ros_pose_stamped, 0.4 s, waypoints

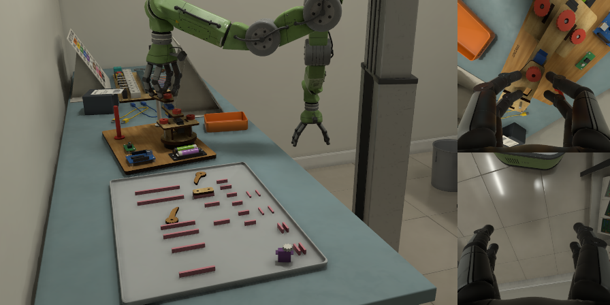R 71 -458 598, 0 0 -100, 99 13 0, 126, tips 18 -74 147, 18 74 147, -18 74 147, -18 -74 147. L 584 125 978, 8 -6 -100, 54 84 -1, 38, tips 19 27 147, 18 -27 147, -18 -27 146, -18 26 147. Base. Camera 270 1523 1314, 8 -93 -36, -100 -7 -3
right_pose: {position: {x: 0.0708, y: -0.4585, z: 0.5980}, orientation: {x: -0.659, y: -0.752, z: -0.001, w: 0.001}}
right_gripper: {position: 0.1261}
right_thumb: {thumb_x: 0.0184, thumb_y: -0.0739, thumb_z: 0.1467}
right_index: {index_x: 0.0184, index_y: 0.0737, index_z: 0.1467}
right_middle: {middle_x: -0.0184, middle_y: 0.0737, middle_z: 0.1467}
right_ring: {ring_x: -0.0184, ring_y: -0.0737, ring_z: 0.1467}
left_pose: {position: {x: 0.5841, y: 0.1251, z: 0.9778}, orientation: {x: 0.280, y: 0.959, z: -0.018, w: 0.046}}
left_gripper: {position: 0.0377}
left_thumb: {thumb_x: 0.0185, thumb_y: 0.0266, thumb_z: 0.1471}
left_index: {index_x: 0.0184, index_y: -0.0271, index_z: 0.1466}
left_middle: {middle_x: -0.0184, middle_y: -0.0266, middle_z: 0.1464}
left_ring: {ring_x: -0.0184, ring_y: 0.0263, ring_z: 0.1466}
base: {forward: 0.0000, left: 0.0000, turn_left: 0.000}

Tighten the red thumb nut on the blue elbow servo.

right_pose: {position: {x: 0.0709, y: -0.4584, z: 0.5980}, orientation: {x: -0.659, y: -0.752, z: -0.001, w: 0.001}}
right_thumb: {thumb_x: 0.0184, thumb_y: -0.0738, thumb_z: 0.1467}
right_index: {index_x: 0.0184, index_y: 0.0736, index_z: 0.1467}
right_middle: {middle_x: -0.0184, middle_y: 0.0736, middle_z: 0.1467}
right_ring: {ring_x: -0.0184, ring_y: -0.0736, ring_z: 0.1467}
left_pose: {position: {x: 0.5853, y: 0.1405, z: 0.9775}, orientation: {x: -0.173, y: 0.984, z: 0.008, w: 0.046}}
left_gripper: {position: 0.0379}
left_thumb: {thumb_x: 0.0185, thumb_y: 0.0264, thumb_z: 0.1471}
left_index: {index_x: 0.0184, index_y: -0.0275, index_z: 0.1463}
left_middle: {middle_x: -0.0184, middle_y: -0.0267, middle_z: 0.1464}
left_ring: {ring_x: -0.0184, ring_y: 0.0265, ring_z: 0.1466}
base: {forward: 0.0000, left: -0.0001, turn_left: 0.000}
